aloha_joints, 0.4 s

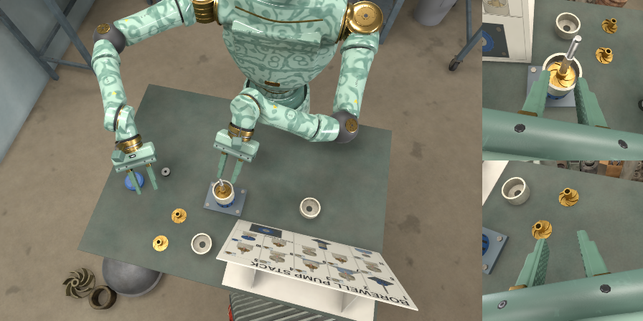R joints 103 55 -87 89 -108 53 -9, 699 -264 930, 61 38 -69, 51 -86 -1, 37. L joints 86 5 -64 97 67 -117 -81, 622 -44 953, 71 -14 -69, -19 -98 0, 31. Torso joints 197. Base. Camera 926 101 1821, -38 -12 -92, -24 97 -3
[1.497, 0.089, -1.112, 1.687, 1.175, -2.046, -1.410, 0.29, 1.797, 0.958, -1.511, 1.560, -1.890, 0.928, -0.157, 0.34, 0.197, 0.000, 0.000, 0.000]

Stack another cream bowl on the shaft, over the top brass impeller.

[1.446, 0.211, -1.069, 1.876, 1.263, -2.182, -1.315, 0.43, 1.798, 0.958, -1.511, 1.561, -1.891, 0.929, -0.156, 0.34, 0.197, 0.000, 0.000, 0.000]
